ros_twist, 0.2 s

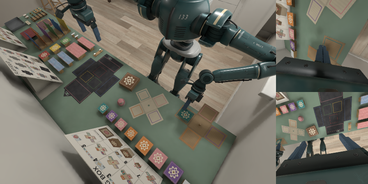R 499 -224 1219, 0 0 -100, 0 -100 0, 110. L 385 315 897, 59 0 -81, -81 1 -59, 0. Base. Camera 753 365 1643, -32 -38 -87, -67 74 -8

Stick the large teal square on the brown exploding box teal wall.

right_twist: {linear: {x: 0.000, y: 0.000, z: 0.000}, angular: {x: 0.00, y: 0.00, z: 0.00}}
right_gripper: {position: 0.110}
left_twist: {linear: {x: -0.001, y: -0.007, z: -0.038}, angular: {x: 0.02, y: -0.01, z: -0.02}}
left_gripper: {position: 0.000}
cmd_vel: {linear: {x: 0.000, y: 0.000}, angular: {z: 0.00}}
